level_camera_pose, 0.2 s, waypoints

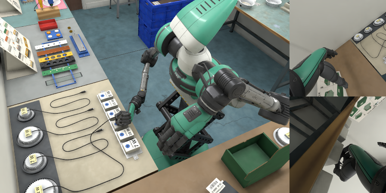R -116 1024 788, -93 1 -37, 37 -1 -93, 0, tips 18 36 105, 19 56 108, 6 44 63, -10 43 56, -22 42 51. L 125 583 395, 0 100 0, 90 0 43, 96, tips 15 12 123, 21 -106 124, 4 -106 125, -13 -107 122, -28 -104 102. Base. Camera 1089, 3 72 69, 100 -5 0
R471756447407501463537499407000t500500500i500500500m500500500r500500500l500500500 L531646349500600500590500543096t500500500i500500500m500500500r500500500l500500500 B500500500

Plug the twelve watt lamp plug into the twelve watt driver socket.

R471758447407501463537499407000t503518490i505480483r500500499
